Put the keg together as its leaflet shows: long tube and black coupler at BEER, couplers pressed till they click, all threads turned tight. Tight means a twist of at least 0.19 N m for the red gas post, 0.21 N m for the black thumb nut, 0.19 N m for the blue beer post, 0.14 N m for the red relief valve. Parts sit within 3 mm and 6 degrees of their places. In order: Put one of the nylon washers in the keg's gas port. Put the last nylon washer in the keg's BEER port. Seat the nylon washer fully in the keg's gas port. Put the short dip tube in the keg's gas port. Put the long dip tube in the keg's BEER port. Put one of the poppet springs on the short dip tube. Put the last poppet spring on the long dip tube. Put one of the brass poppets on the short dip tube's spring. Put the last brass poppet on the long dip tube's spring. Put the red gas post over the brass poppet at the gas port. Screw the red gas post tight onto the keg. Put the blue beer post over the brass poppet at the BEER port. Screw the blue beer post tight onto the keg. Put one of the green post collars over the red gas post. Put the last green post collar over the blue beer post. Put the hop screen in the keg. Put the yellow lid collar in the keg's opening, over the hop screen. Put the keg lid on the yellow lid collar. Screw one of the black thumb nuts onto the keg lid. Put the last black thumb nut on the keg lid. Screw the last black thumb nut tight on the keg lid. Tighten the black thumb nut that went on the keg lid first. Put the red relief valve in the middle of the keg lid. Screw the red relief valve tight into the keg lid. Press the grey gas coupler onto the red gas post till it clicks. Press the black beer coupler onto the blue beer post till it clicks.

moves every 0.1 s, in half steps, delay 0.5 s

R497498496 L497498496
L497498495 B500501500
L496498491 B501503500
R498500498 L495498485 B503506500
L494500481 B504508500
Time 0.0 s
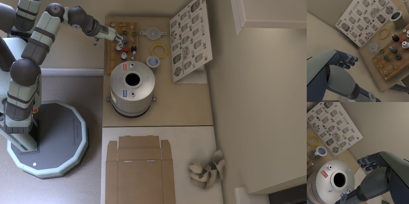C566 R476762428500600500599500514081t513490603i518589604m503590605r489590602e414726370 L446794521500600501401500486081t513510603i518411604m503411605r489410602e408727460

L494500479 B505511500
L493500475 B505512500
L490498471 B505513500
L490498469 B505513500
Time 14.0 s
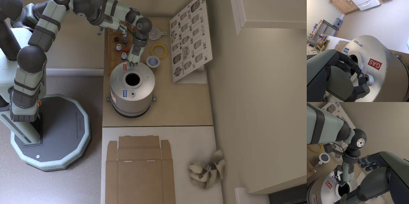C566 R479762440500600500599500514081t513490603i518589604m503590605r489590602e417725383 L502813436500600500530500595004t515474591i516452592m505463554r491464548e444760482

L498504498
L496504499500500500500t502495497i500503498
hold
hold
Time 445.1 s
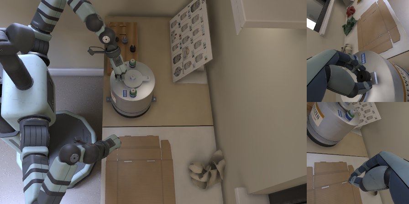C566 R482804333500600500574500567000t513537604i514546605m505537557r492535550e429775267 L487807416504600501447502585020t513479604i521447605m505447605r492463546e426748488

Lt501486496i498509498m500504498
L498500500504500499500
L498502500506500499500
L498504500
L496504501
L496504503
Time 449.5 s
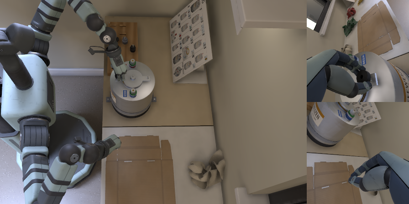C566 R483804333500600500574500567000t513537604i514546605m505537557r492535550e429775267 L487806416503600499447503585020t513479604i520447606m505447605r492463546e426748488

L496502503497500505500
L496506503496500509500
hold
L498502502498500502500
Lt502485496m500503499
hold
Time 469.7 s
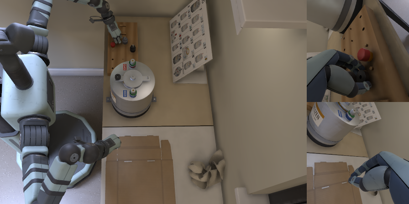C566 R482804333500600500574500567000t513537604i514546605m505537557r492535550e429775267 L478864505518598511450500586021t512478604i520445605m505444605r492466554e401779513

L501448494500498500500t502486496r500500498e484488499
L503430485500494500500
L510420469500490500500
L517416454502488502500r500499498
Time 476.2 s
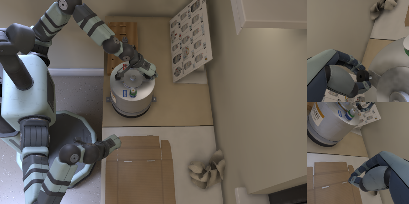C566 R482804333500600500574500567000t513537604i514546605m505537557r492535550e429775267 L520807418509598518405503531021t513478604i520445606m505444605r491464547e438737455

L498502500
L498502500
L496502501
hold
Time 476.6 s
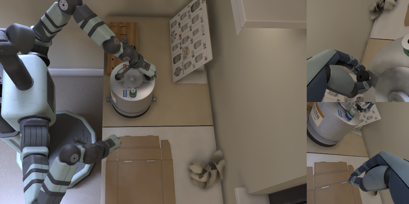C566 R482804332500600500574500567000t513537604i514546605m505537557r492535550e429775267 L520808418509598518405503531021t513478604i520445606m505444605r491464547e439738455

L498500500
hold
hold
L496502501500514500500
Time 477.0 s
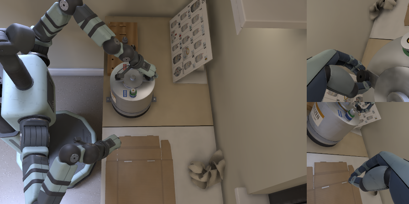C566 R482804333500600500574500567000t513537604i514546605m505537557r492535550e429775267 L521809418509598518405503531021t513478604i520445606m505445605r491464547e439738455

L496502501500532500500
L496502501498552500500
L496502501498566500500
L494502501498578502500
L494502501500586502500
L496500501498590500500
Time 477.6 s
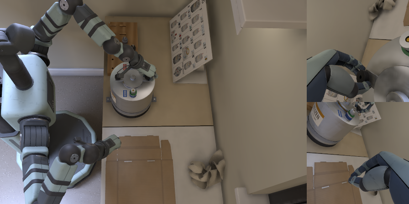C566 R482804332500600500574500567000t513537604i514546605m505537557r492535550e429775267 L521809418510598517407503537021t512478604i520445606m505445605r491464547e439738458

L496500501498592500500
L496500501498592500500
L496500501498582500500
L498500500500550500500
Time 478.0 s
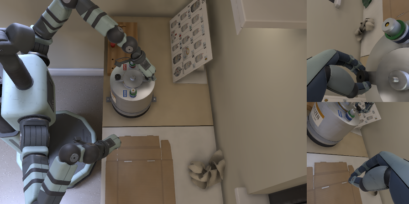C566 R482804333500600500574500567000t513537604i514546605m505537557r492535550e429775267 L520809418516598511431503573021t512478604i520445605m505445605r491464547e439742467

L498500498500518500500
Lt502486497m500503499
hold
Lt501489498i499506498m500502499
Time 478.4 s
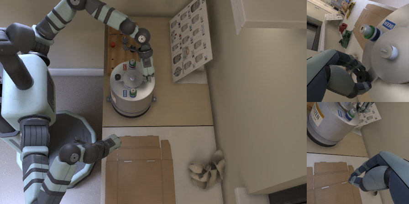C566 R482804333500600500574500567000t513537604i514546605m505537557r492535550e429775267 L520809418520598499491503600021t513479604i520446605m505446604r491464547e445749469

Lt500496500i500502500m500501500
Lt500500499i500499500m500499500
L498500498500498500500t500500499
Lt500500499i500499500m500499500
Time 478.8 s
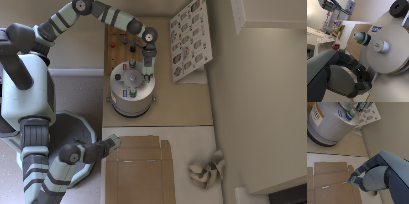C566 R482804333500600500574500567000t513537604i514546605m505537557r492535550e429775267 L520810418519598494513503599021t513479604i520446605m505446604r491464547e448752467

L496498501500496500500t501500500i500498500m500498500
L496498501498490502500t500502500i500496500m500497500
L498498502497462507500t500506500i500491500m500492500r500501502
L498498502499428513500t500509501i500490500m500491501r501502505
L499498504497412517500t500507501m500492501r501502505e475484519
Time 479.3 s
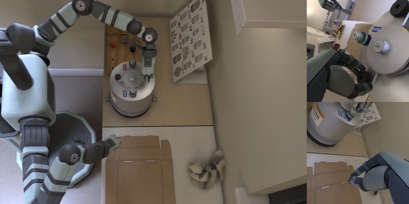C566 R482804333500600500574500567000t513537604i514546605m505537557r492535550e429775267 L520810418519598494513503599025t513482604i520445605m505445604r491464547e448752467

L499496506497410517500t500502500r501502505
L501498506497410517500t500498500r500501504
L503498504497416515500r500500503
L506498499498448509500
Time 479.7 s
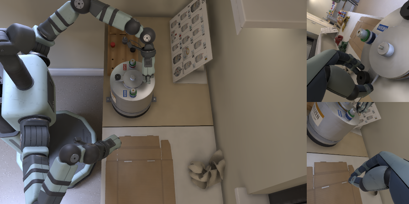C566 R483804332500600500574501567000t513537604i514546605m505537557r492535550e429775267 L521810418516599497492504600034t513485604i520439606m505440605r491464548e447751468

L509498492r500500501
L511500492
L511500494500500500500
L515498501
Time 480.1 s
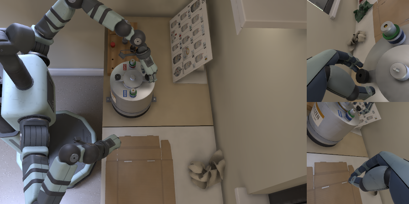C566 R482804333500600500574500567000t513537604i514546605m505537557r492535550e429775267 L521809419501600500426501567043t513489605i520434605m505434605r492466554e441745469

L518498507
L521500504t499496500
L524500495t499495500
L520500486t499493499
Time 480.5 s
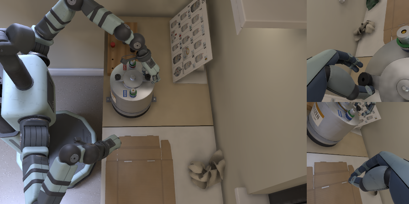C566 R483804333500600500574500567000t513537604i514546605m505537557r492535550e429775267 L523809417500600500421500561044t513490605i520434605m505434605r492466555e443745466

L512500479t500492499
L503498475t503491499
L492498473
L481498477t506495500
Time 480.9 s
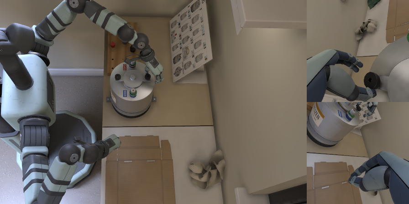C566 R482804333500600500574500567000t513537604i514546605m505537557r492535550e429775267 L527809418500600500421500561047t512493605i520434605m505434605r492466555e445746464

L472498483t507499501
L468500494t507503501
L469502506t506507502
L473502518t504510502e492500522
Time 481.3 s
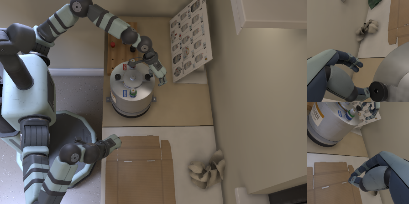C566 R483804333500600500574501567000t513537604i514546605m505537557r492535550e429775267 L530809414500600500421500561038t508484603i520434605m505434605r492466555e447747460

L481502526t501511502e495504524
L492502530t498511501
L502500528t495509500
L511500524t493507499
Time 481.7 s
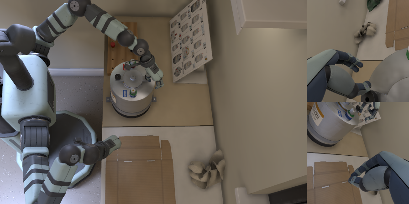C566 R482804332500600500574500567000t513537604i514546605m505537557r492535550e429775267 L525809411500600500421500561033t515479603i520434605m505434605r492466555e445745462

L520500518t492503499
L522500506t494500499
L521498494t496497500
L516498487t500496500
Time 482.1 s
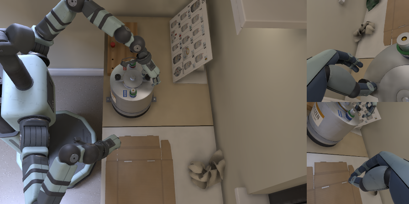C566 R482804333500600500574500567000t513537604i514546605m505537557r492535550e429775267 L523809416500600500421500561044t519490605i520434605m505434605r492466555e443746466

L510498481t501494500
L501500477t504493500
L493500475t505493501
L481498477t508493501
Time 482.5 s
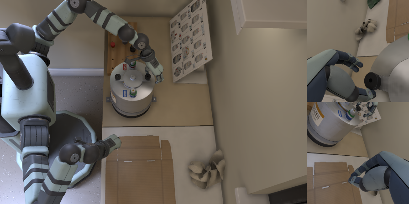C566 R483804333500600500574501567000t513537604i514546605m505537557r492535550e429775267 L528810418500600500421500561048t510494604i520434605m505434605r492466555e446747464

L472500481t510496501
L466502493t511501501
L467502507t509506501
L474502522t505508501
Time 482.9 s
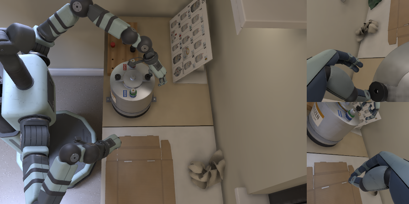C566 R483804333500600500574501567000t513537604i514546605m505537557r492535550e429775267 L530810414500600500421500561044t506490604i520434605m505434605r492466555e447748461

L483502528t501509500
L494500528t497505500
L503500526t494505500
L511498522t492503500
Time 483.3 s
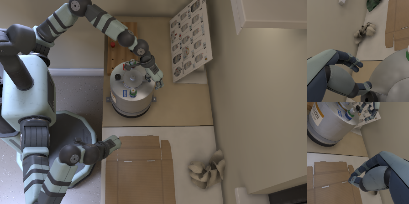C566 R482804332500600500574500567000t513537604i514546605m505537557r492535550e429775267 L525809411500600500421500562034t515480604i520434605m505434605r492466555e446746461

L518498519t490501500
L524498507t491498500
L524500497t492496500
L520500486t497495499
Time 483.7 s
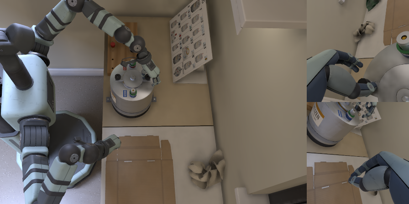C566 R482804332500600500574500567000t513537604i514546605m505537557r492535550e429775267 L523810416500600500421500561043t520489605i520434605m505434605r492466555e443746466

L512498479t499495499
L499498478t501496500
L491498477t503497500
L482500481t506497501
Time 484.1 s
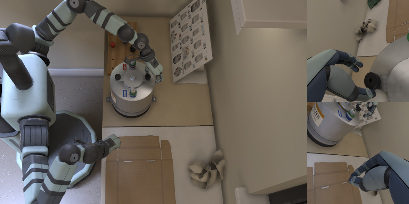C566 R483804333500600500574501567000t513537604i514546605m505537557r492535550e429775267 L528810418500600500421500561046t509492605i520434605m505434605r492466555e446747464

L474500485t509499501
L468500494t510503501
L467502507t510507501
L472502520t507510501
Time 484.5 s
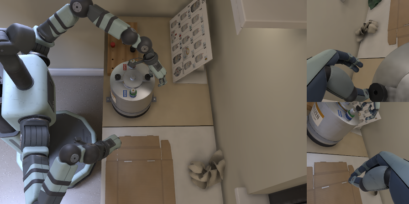C566 R483804333500600500574500567000t513537604i514546605m505537557r492535550e429775267 L530810414500600500421500561042t505488604i520434605m505434605r492466555e447748461

L481502528t503512501
L494502532t499511501
L504500528t497508500
L510500520t495504500
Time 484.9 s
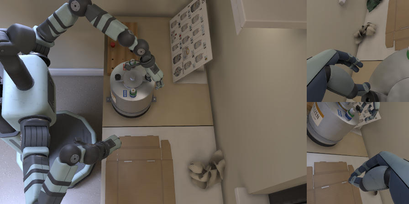C566 R483804332500600500574500567000t513537604i514546605m505537557r492535550e429775267 L525809411500600500421500562033t514479604i520434605m505434605r492466555e445746462

L517500513t495500500
L519498504t496496500
L520498498t497494500
L512498498t498493500
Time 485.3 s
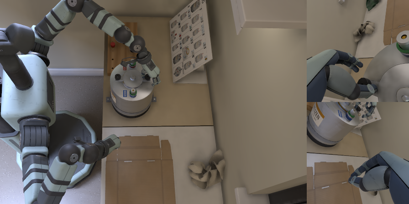C566 R482804333500600500574500567000t513537604i514546605m505537557r492535550e429775267 L523810416500600500421500561045t519491605i520434605m505434605r492466555e443745465

L504498497t499491500
Lt501491500
Lt502493500
L498498498t503495500
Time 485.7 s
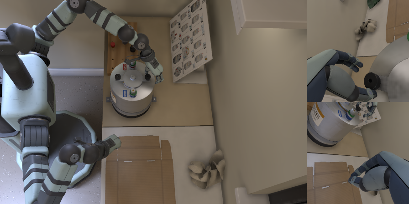C566 R482804333500600500574500567000t513537604i514546605m505537557r492535550e429775267 L527810418500600500421500561048t512494604i520434605m505434605r492466555e445747464

L502498491t504496500
L504500481
L501500475t505498500
L493500475t506499500
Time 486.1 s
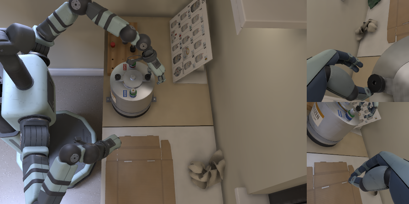C566 R483804333500600500574500567000t513537604i514546605m505537557r492535550e429775267 L528810418500600500421500561041t510487604i520434605m505434605r492466555e446747463

L481500479t507501500e504502497
L472500485t507503500
L469502498t506507501
L469502510t504509501
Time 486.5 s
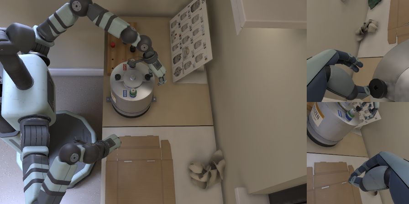C566 R483804333500600500574501567000t513537604i514546605m505537557r492535550e429775267 L530810415500600500421500561038t509484604i520434605m505434605r492466555e447748461

L475502519t502510501
L485502526t499510500
L495500527t497506500
L503500526t496504500
